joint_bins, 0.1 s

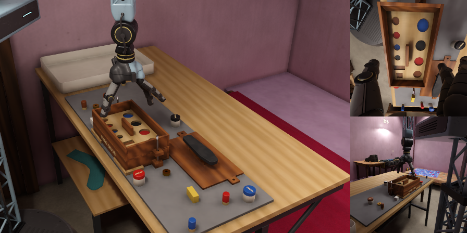R joints -25 52 0 128 15 1 -31, 481 195 182, -1 0 -100, 75 66 -1, 152, tips 0 -90 177, 30 124 157, 0 90 178, -30 124 158. Torso joints 789. Camera 889 -1025 891, -16 85 -51, 98 20 2

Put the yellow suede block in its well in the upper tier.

128 128 128 128 129 128 129 255 128 131 128 128 128 128 128 126 128 128 128 128 128
